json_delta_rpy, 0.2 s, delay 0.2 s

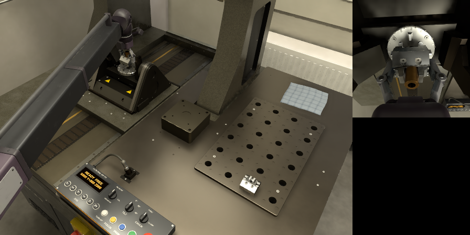R 434 1022 1011, 0 1 -100, 71 -70 0, 54. Camera 488 -152 1737, 10 72 -69, 99 -14 0

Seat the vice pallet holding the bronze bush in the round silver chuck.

{"arm": {"position": {"x": 0.0, "y": -0.5, "z": -4.3}, "grip": 0.63}}
